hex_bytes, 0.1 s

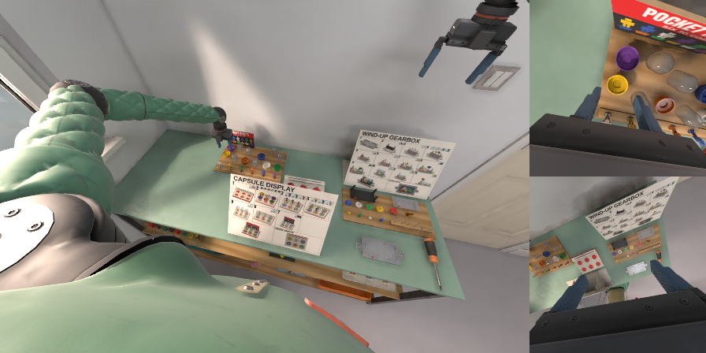R 530 242 557, 0 100 0, 93 0 -38, 110. L -238 747 798, 0 100 0, 97 0 -22, 57. Base. Head 22 52. Camera 836, 0 79 61, 100 0 0

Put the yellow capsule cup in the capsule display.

8008008008008008000008017FB81A8008008007AA800800800800800
